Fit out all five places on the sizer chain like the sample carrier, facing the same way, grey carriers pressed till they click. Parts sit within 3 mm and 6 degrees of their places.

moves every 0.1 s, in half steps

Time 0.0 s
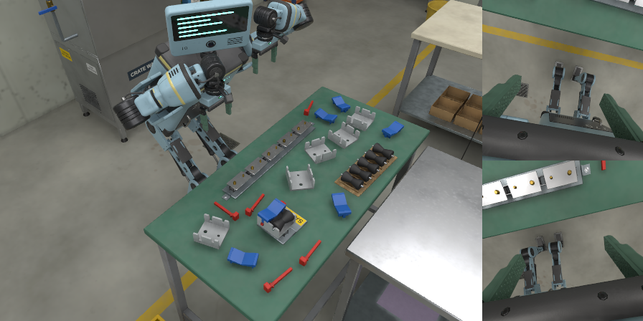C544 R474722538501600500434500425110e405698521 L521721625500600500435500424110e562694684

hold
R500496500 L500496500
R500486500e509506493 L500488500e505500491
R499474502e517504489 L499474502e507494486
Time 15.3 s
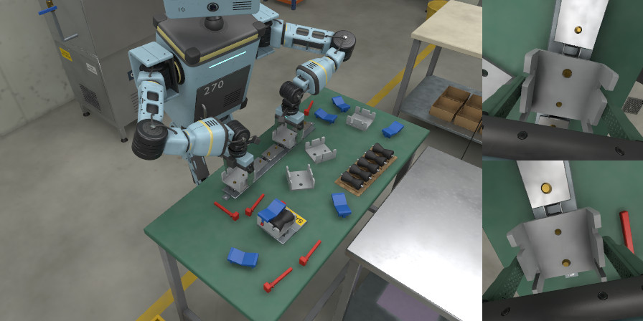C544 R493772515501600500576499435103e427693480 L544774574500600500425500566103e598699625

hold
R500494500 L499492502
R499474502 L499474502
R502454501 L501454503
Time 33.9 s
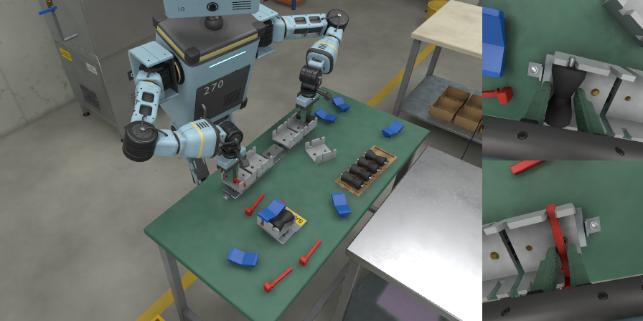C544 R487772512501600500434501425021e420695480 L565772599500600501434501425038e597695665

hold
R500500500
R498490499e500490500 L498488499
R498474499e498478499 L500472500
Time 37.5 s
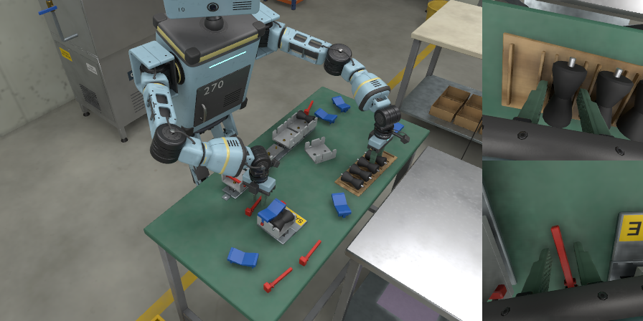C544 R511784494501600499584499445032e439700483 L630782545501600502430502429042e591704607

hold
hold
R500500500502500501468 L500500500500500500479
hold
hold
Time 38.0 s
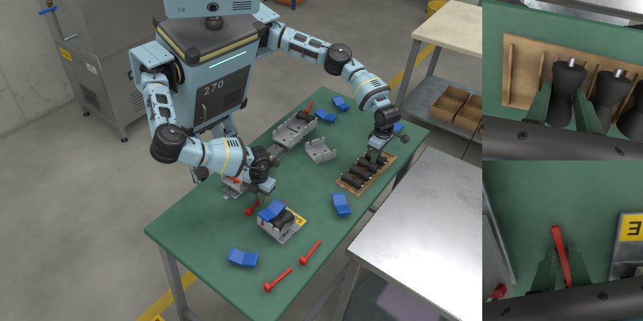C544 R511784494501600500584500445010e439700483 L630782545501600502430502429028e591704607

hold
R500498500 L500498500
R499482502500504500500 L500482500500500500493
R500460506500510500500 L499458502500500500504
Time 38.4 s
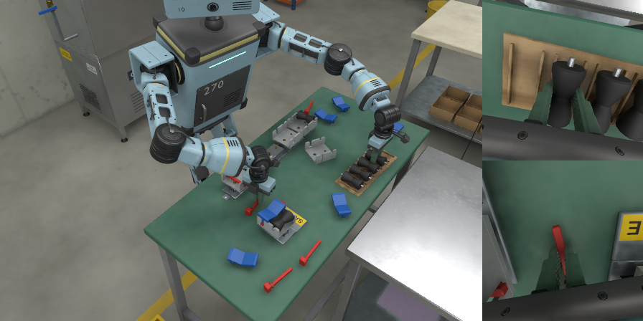C544 R511784494501600500583500445009e439700482 L630781545501600502430502429027e592703608

R499428515500520500500 L497426503
R498406523500532500500 L490406505e518444528
R498406529500544500500e492448497 L467410516e521440546
R498424535499552502500e500456500 L439432527e522452561
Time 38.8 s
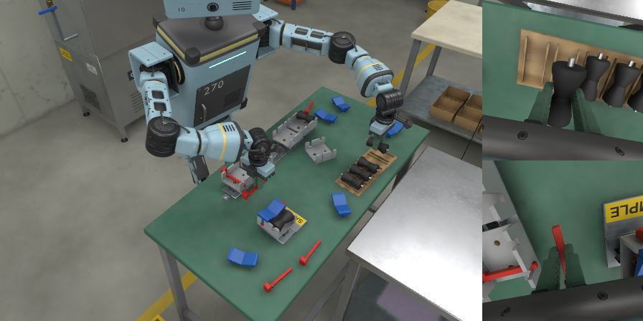C544 R511768498501600500572499430009e437691481 L628765546502600501430502428027e596693615

R498454540499556502500e506474502 L414464537499498502500e521470571
R498482540502556501500e508490501 L399488544e517482570
R498496540502558501500 L386500550501498503500
R498500542500562500500 L379500552501498503500
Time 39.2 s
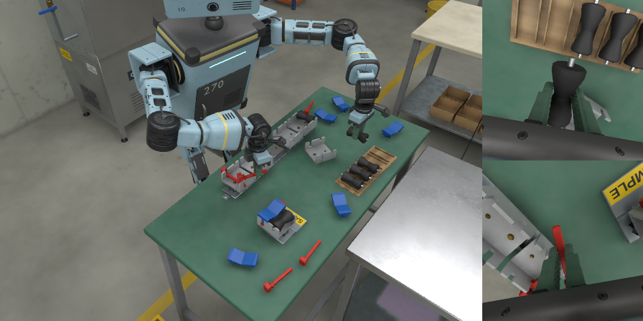C544 R510759507501600500533500406009e438687482 L606758555501600501431502428027e599688630

R497498544500564500500 L377500551
R497500544500564500500 L376500553499496502500e502494535
R498500542500564500500 L376502553e502494524
R498500542502562501500e518498504 L379502552e500496511
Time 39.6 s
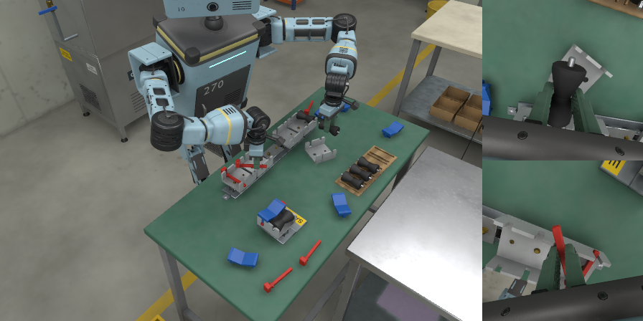C544 R510759516501600500486500401009e441688482 L580758566501600500433501426027e600687638

R498504542502560501500e519500505 L376504553502498501500
R500502540500558500500e519500507 L380502550
R498510535500550500500e517508506 L396514545501498503500
R499516527500540500500e513510505 L417520536
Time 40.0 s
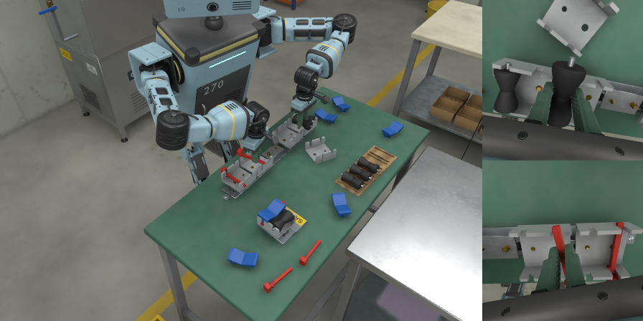C544 R509760525501600500447501415009e445688484 L556759576501600500434501425027e600687636

R498518518502528501500 L448520521
R500512511500518500500 L476512508
R501508504500510500500 L492508504
hold
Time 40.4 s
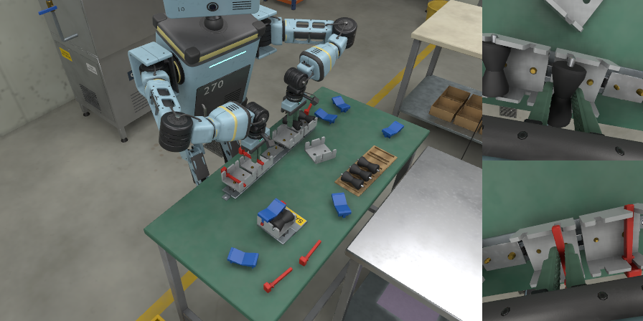C544 R509763528501600500435501424009e447690484 L548762579501600500434501425027e600689633

hold
hold
R499500502 L501500498500498500500
R499504502 L501504498
R499510502 L499516497
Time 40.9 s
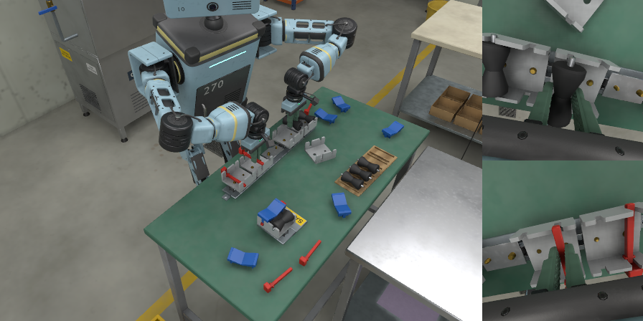C544 R509763528501600500435501424009e447690484 L548763579500600500434501424027e600689633

R500514500 L498526499
R500510500498500499500 L500530500
L502526501
L500524500
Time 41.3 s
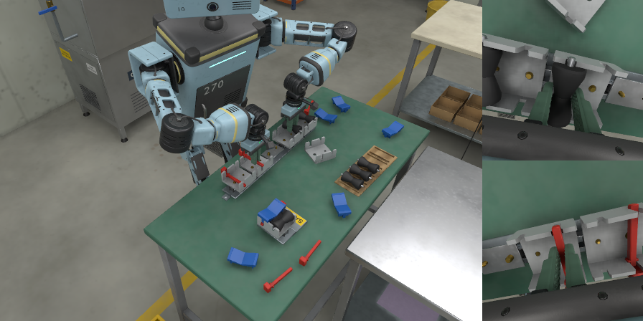C544 R509765528501600500435500424009e447691484 L548769579501600500434501425027e600693632

L499520502
L500512500
hold
hold
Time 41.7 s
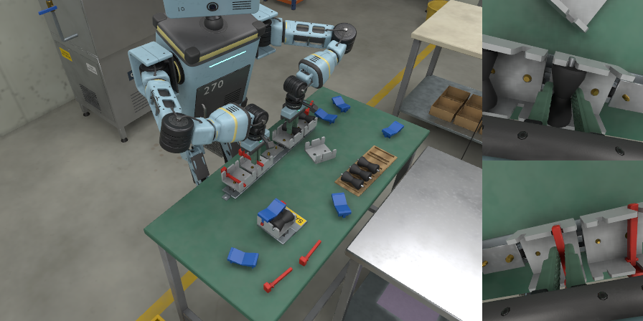C544 R509765528501600500435500424009e447691484 L548771579501600500434501425027e599694632

R500516500
R500530500
R500532500
R501524498
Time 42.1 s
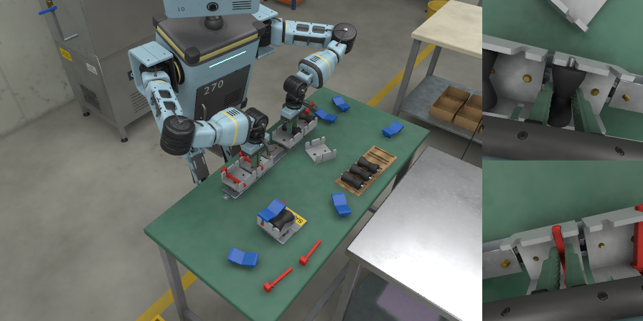C544 R509770528501600500435500424009e448694485 L548771579501600500434501425027e599694632

R500514500
hold
hold
R500500500500500500512 L500502500500500500511
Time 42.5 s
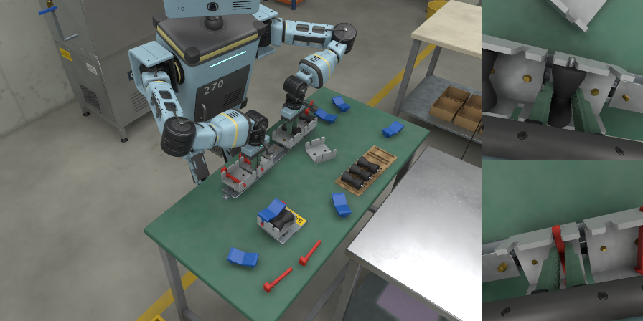C544 R509772528501600500435500424009e448695485 L548771579501600500434501425027e599694632

hold
hold
hold
hold
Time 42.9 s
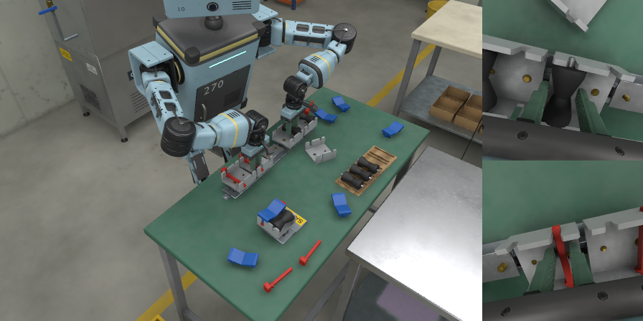C544 R509772528501600500435500424021e448695485 L548771579501600500434501425038e599695632

hold
R500496500 L500498500
R500480500 L500482500
R501460498 L501462498
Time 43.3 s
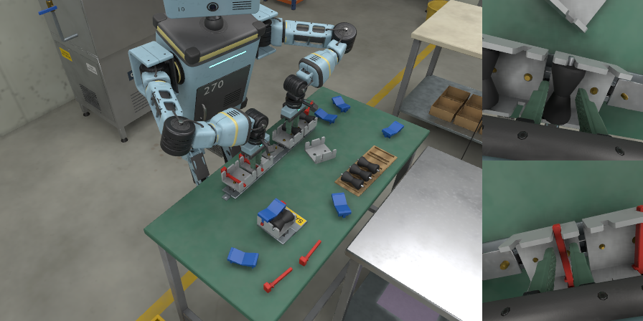C544 R509769528501600500435501424021e447695485 L548769579501600500434501425038e600694632

R499438491500494500500e489458494 L503444499
R497428478500486500540 L508440495501500498504
R494444451500470500540 L528458482
R488472421501454503540 L550482469
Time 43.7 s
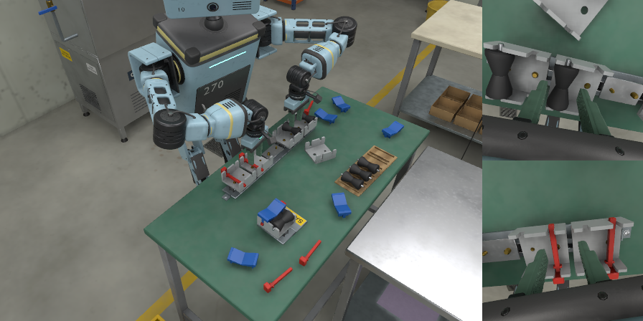C544 R508757521501600500448500415051e443686483 L552759576501600500434501424042e600688633

R487492395501440503540 L570498455502502501500e503490510
R486498382500430500540 L586500446e501492503
R483500377500426500538 L592500440500502500500e499496496
R483500379500426500500 L594500441498502499500e498500487
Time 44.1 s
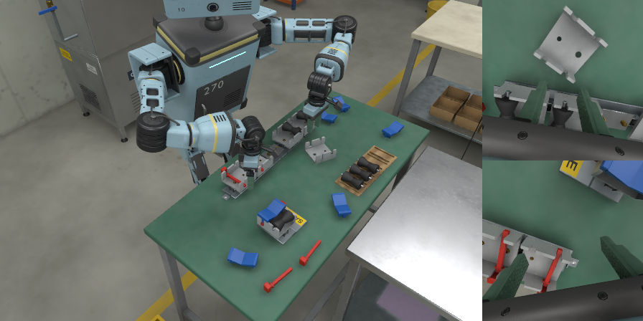C544 R505756495501600500496500400108e431686480 L571759565501600501433501425042e600687634

R483500379498426499500 L594500441498502499500e497500480
R483502379498426499500 L593500443500502500500e496502471
R485498377498426499500 L594498441e494502464
R486504382500426500500 L591506444501502498500e492508457
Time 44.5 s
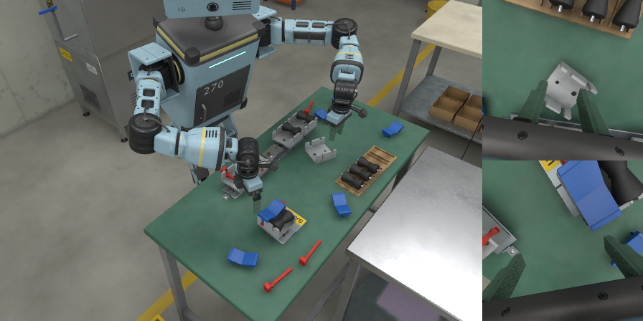C544 R501756469501600500548500412110e425687480 L591759553500600501432501426042e599687628

R485508384500428500500 L590512446499504497500e491512454
R486516386498430499500 L588522445e488516446
R487528391498432499500 L586532446e482524438
R489532396498436499500 L581536449
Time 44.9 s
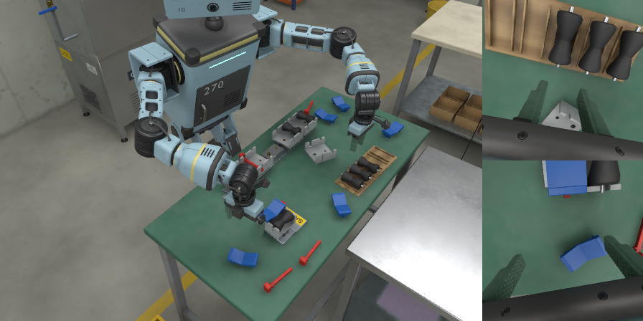C544 R498760445501600500584500446110e429691480 L609764542501600501431501427042e596691616

R488536404498442499500 L573538452499502497500
R492532429498456499500 L555534465
R496520454498470499500 L536522477
R499508478498484499500 L517510489
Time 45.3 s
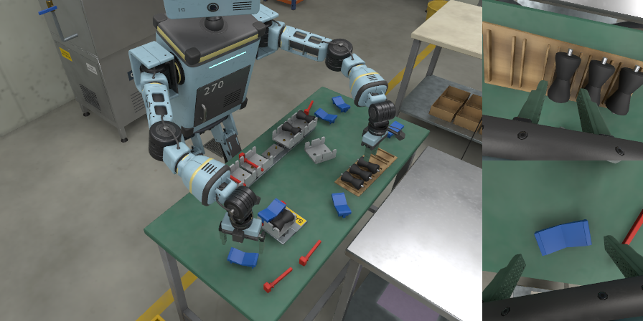C544 R496765431501600500596499472110e438697482 L620770535501600501430502428042e591697604

L503504497500500500500
hold
hold
L500510500
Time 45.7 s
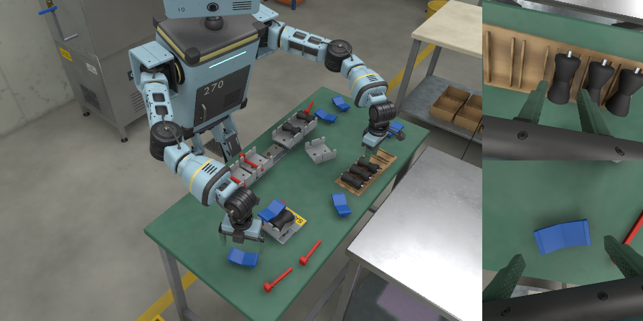C544 R496765431501600500596499473110e438697482 L620770535501600501430502428042e590698603

L500522500500502500500
L500532500
L500536500
L500536500
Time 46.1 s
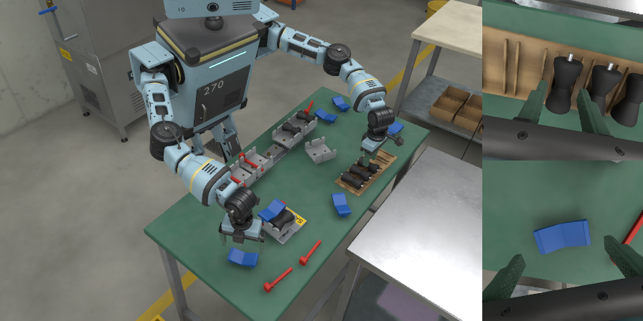C544 R496765431501600500596499473110e438697482 L620777535501600501430502429042e589701602

L500534500
L500526500
L501516498
hold
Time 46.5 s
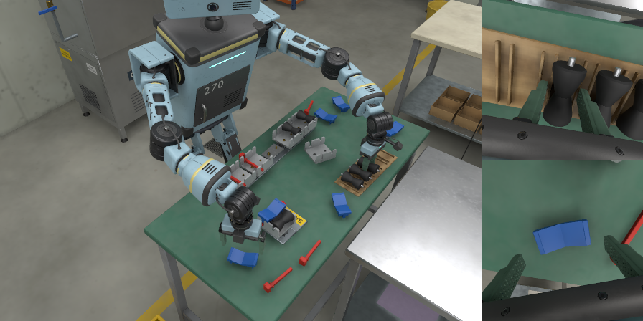C544 R496765431501600500596499473110e438697482 L620782535501600502430502429042e588705601

L500502500
hold
hold
L500500500500500500479
hold
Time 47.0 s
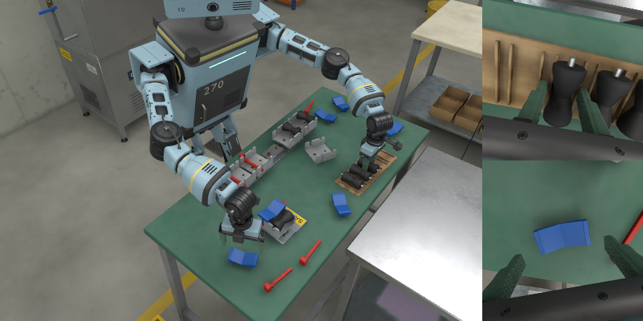C544 R496765431501600500596499473110e438697482 L620782535501600501430502429042e588705601

hold
hold
L500496500
R501506498 L500482500500500500493
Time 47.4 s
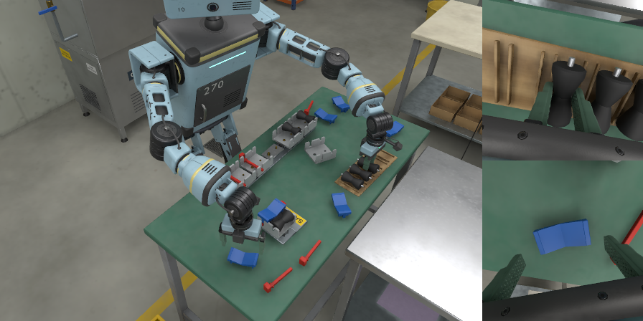C544 R496765431501600500596499473110e438697482 L620781535501600502430502429027e588705601

R503512499499500502500 L498460499500500500504e509470510
R502516501 L496428501e515452516
R500514500 L489404500e516444521
R498508499 L465410496e515448523
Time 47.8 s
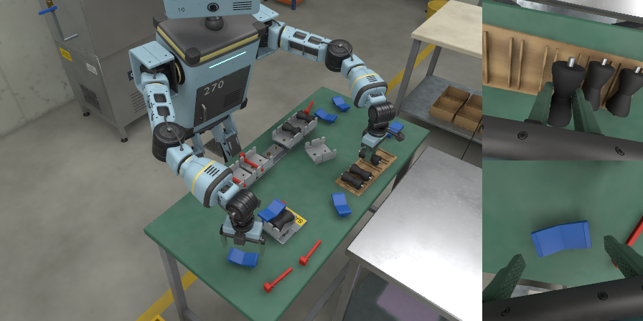C544 R497768431500600500596500473110e440699483 L619768535501600501430502429027e591696604

L437432492
L407464492502498501500
L390482487
L377498487500498500500
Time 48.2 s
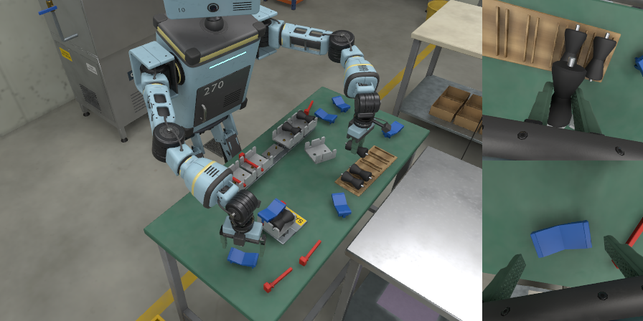C544 R497768431500600500596500473110e440699482 L601758532501600501431502428027e593690607

L376502484e491490484
L376500484499498502500e486488474
L376500484e482492468
L375502486e478498462
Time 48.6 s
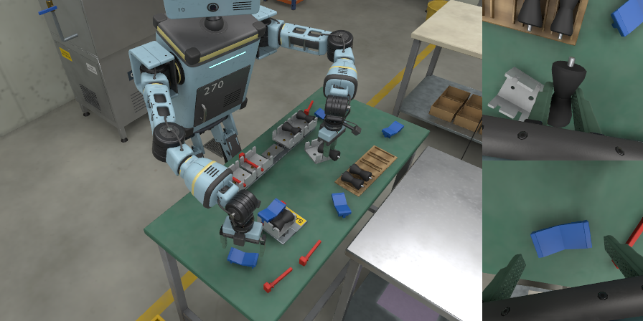C544 R497769431500600500596500473110e440699483 L575758529502600501432502427027e590688602

L377500487500498500500e472498456
L377500487e467498450
L377500487500498500500e462500446
L377500487e455500443
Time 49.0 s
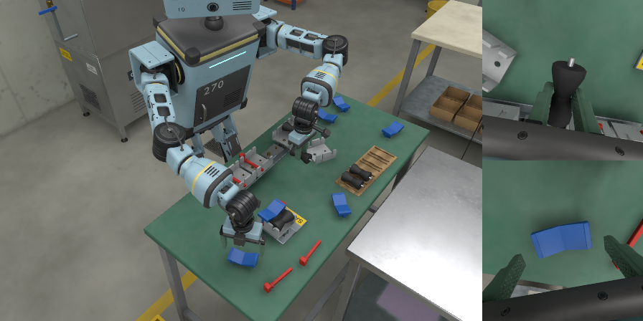C544 R497769431500600500596500473110e440699483 L548759526502600501432502426027e583688592

L376498484499498502500e447500440
L376500484e441502440
L377502487e437504441
L378500485500498500500e430504442
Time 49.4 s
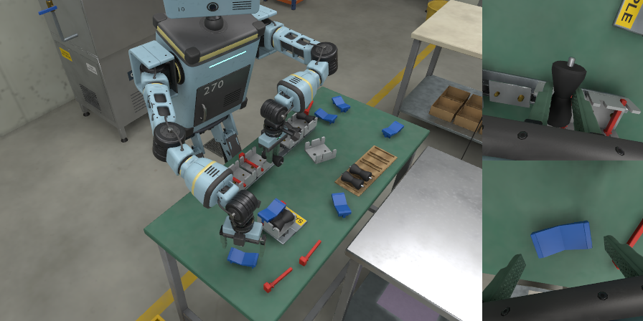C544 R497769431500600500596500473110e440699483 L522758522502600500433501426027e570688579

L381506487e424508445
L400512489500498500500e433512456
L424518492e448514468
L455518496e468512482
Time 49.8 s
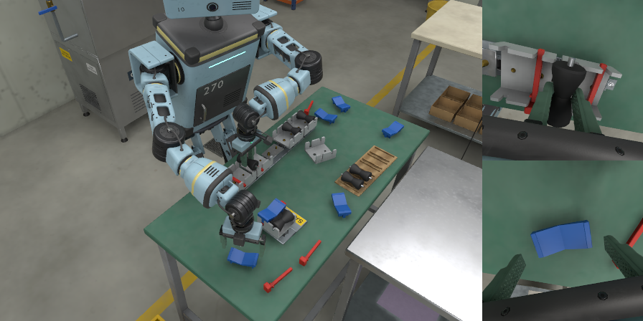C544 R496769431500600500596500473110e440699483 L500761520502600500434502425027e556690569

L482512498
L496504499
hold
L500500500
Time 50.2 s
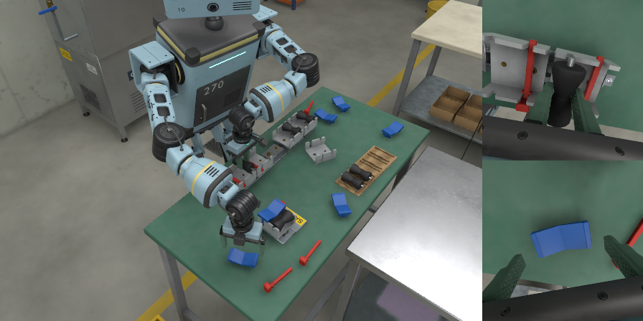C544 R497769431500600500596500473110e440699483 L497763520502600500434501425027e554691568

hold
R500502500
R500510500
R500520500 L503504499499500502500
R500530500498502499500 L503516499
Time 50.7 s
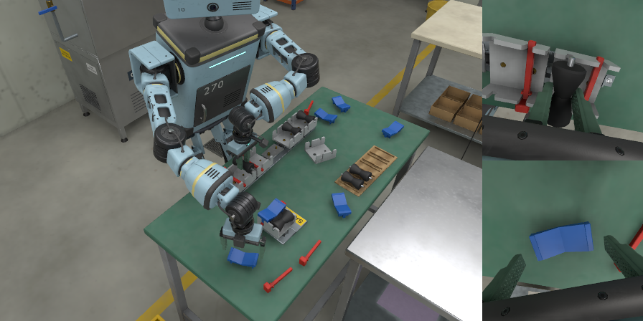C544 R496772431500600500596500473110e441700483 L498763519501600500434501425027e554691568

R500534500 L500526500
R497534501 L498528499
R498532499 L500526500
R500524500 L500524500
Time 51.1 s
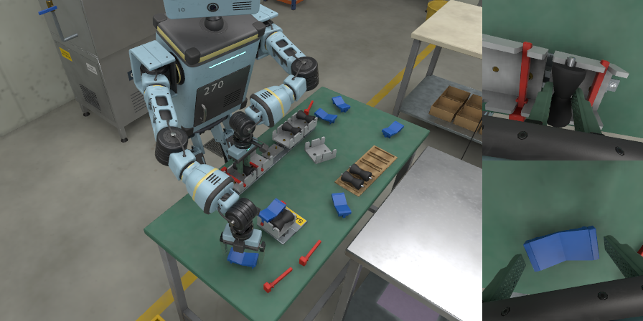C544 R496779431500600499596499472110e441704484 L498769519501600500434501425027e554695568

R502516501 L500522500
R501506498 L500512500
hold
hold
hold
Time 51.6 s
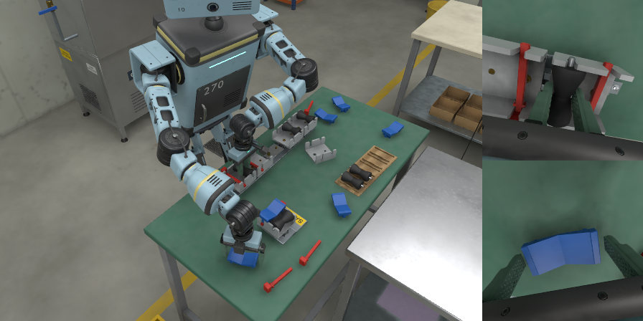C544 R496780431500600499596499472110e443705484 L498771519501600500434500425027e554696568

R500500500500500500477 L500502500500500500511
hold
hold
hold
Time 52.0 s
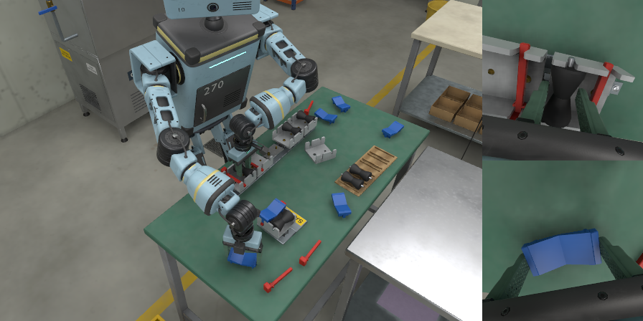C544 R496780431500600499596499472093e442705484 L498771519501600500434500425038e554697568

L500500500
hold
R499490504 L500490500
R498472510e480474491 L500472500
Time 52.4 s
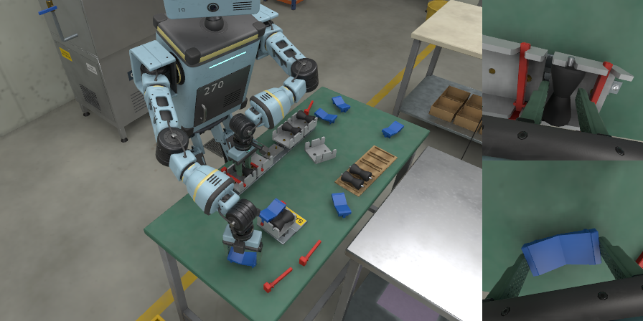C544 R496779432500600499596499472093e442705484 L498771519501600500434500425038e554696568

R498444523500504500500 L502454501
R497414537501506498500 L506440502
R495400554503508499500 L525448503500500500504e520466509
R494398568502510501500 L552470502e536474519
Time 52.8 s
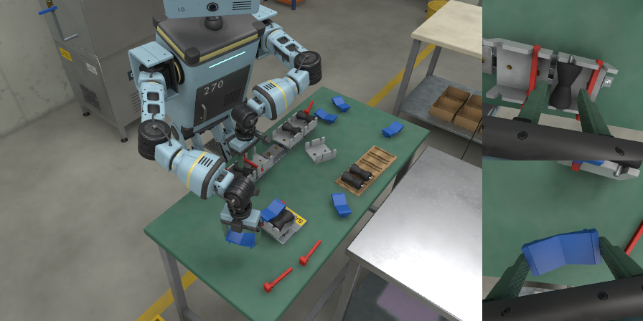C544 R495760441501600499594498467093e430694480 L501759519501600499434500425042e556690569

R494420581502512501500 L586492504
R493450589502514501500e450466497 L613500505502502501500
R492478591502514501500e460478498 L630500505
R492494591502514501500e468488501 L635500504500502500500
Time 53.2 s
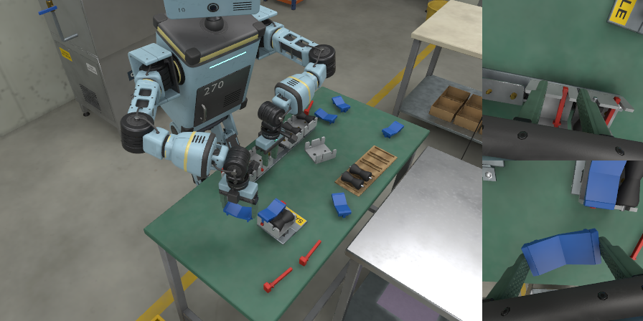C544 R494751459501600499591498458093e420686480 L526759521501600500434501425042e570689578

R492498591502514501500 L637500505
R492500591502514501500 L635500504501502498500
R490502590502514501500 L635502504e545500551
R493500589502514501500 L635500504500502500500e539496546
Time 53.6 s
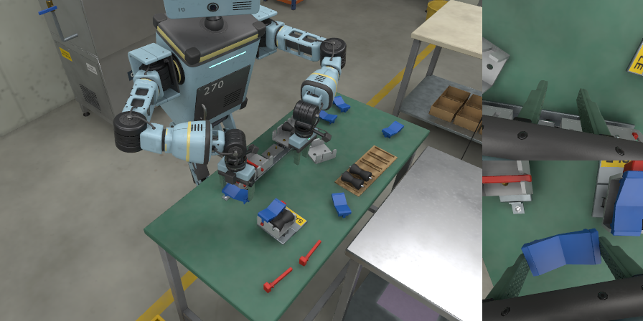C544 R492751478501600499586499449093e415686480 L555759522501600501433501426042e582689590

R493500589502514501500 L637500505500502500500
R493498589500514500500e502492501 L637502505
R491502588500514500500e506494500 L635514504501502498500
R493508585503512499500e511498500 L635526504499504497500
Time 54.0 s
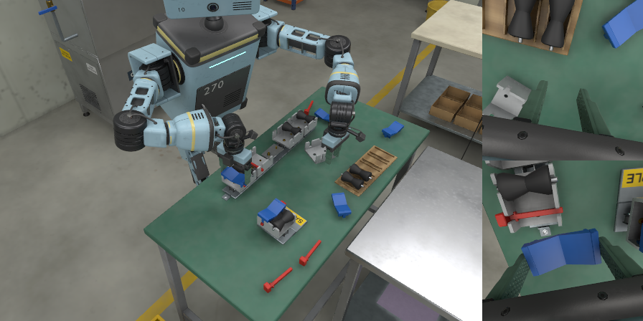C544 R490751497501600499580498440093e415684480 L584761524501600501431501427042e587690598

R495516573503512499500 L631536503
R495522560502510501500 L622542504
R497522544500506500500 L599538502500502500500
R496518528500504500500 L566526501
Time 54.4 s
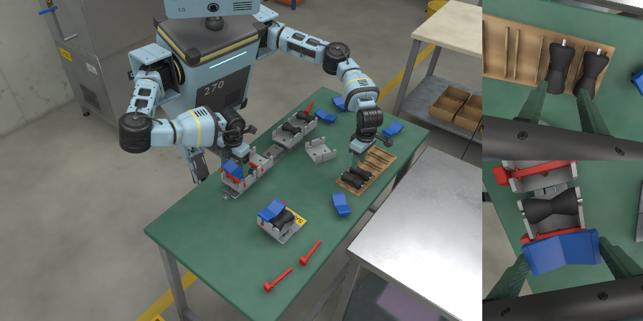C544 R489755508501600499576499436093e418686480 L606768525500600501430501428042e587697597

R499512515 L534514500
hold
R499500502 L501502498
hold
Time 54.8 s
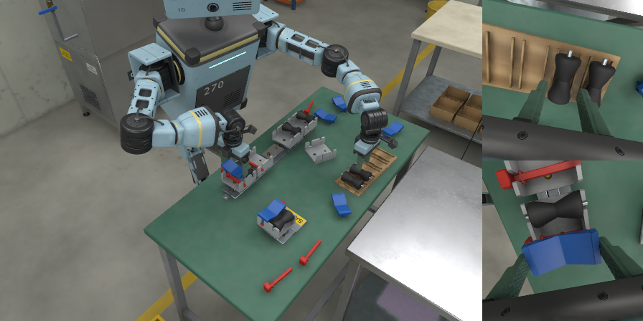C544 R489757511501600500576499435093e419687479 L610770525501600501430501428042e586699596

hold
R501508498499502502500 L499510497
R501518498 L501520498501500498500
R500522500 L501530498
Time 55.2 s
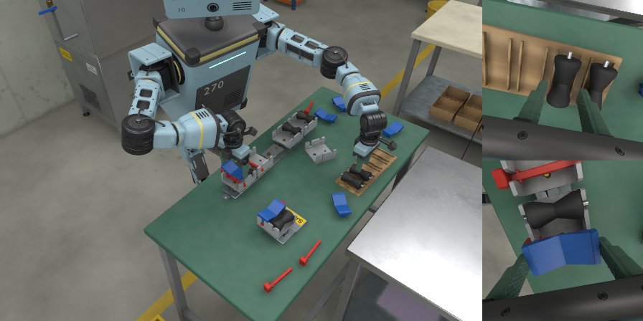C544 R489759510500600499575499434093e420688479 L610773525501600502430502429042e585700595

R500520500 L501534498
R500520500 L498536499
R500520500 L498534499e489512494
R500518500 L500524500
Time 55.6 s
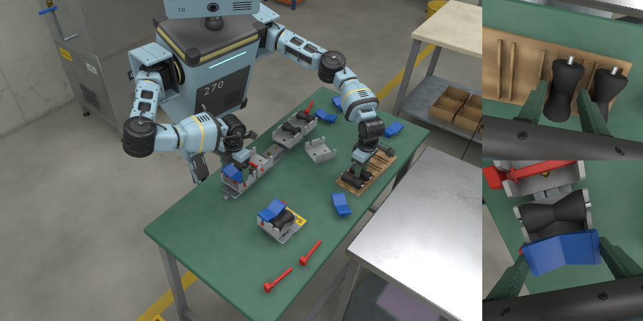C544 R489763510500600499575499434093e420690479 L610780525501600501430502429042e583704593

R500516500 L502514501
L500508500
hold
hold
hold
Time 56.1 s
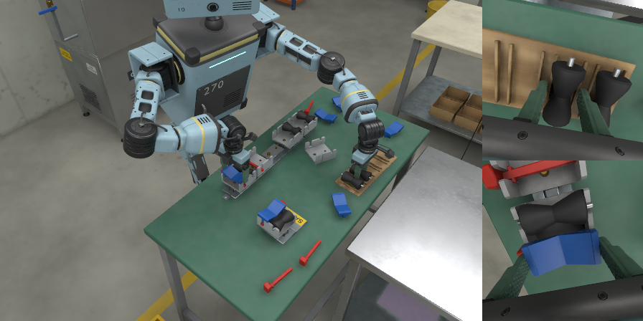C544 R489765510500600499575499434093e420691480 L610781525501600501430502429042e582705593

R500502500500500500511 L500500500500500500479
hold
hold
hold
